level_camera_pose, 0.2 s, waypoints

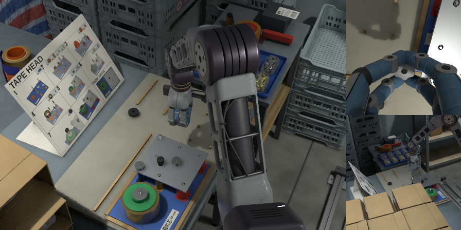R 20 1030 968, 1 100 1, -29 1 -96, 0, tips 20 -1 145, 18 5 146, -18 9 146, -18 -5 147. Base. Camera 1169, 0 72 69, 100 0 0
R505757492501600501471501404000t500500500i500500500m500500500r500500500 B500500500

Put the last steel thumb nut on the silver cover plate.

R495758487500600500497500400000t499506497i500488494m500486494r500516492
